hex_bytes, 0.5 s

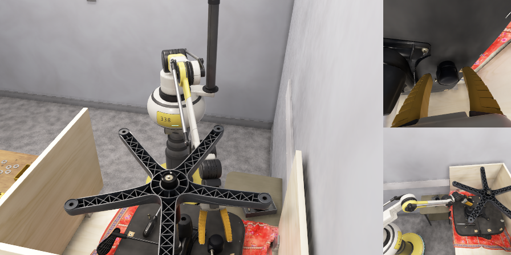R 88 1031 758, 7 77 -64, 99 0 12, 78. Camera 1889, 0 57 82, 100 0 0

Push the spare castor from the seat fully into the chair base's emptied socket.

7F57F38808008008014CB
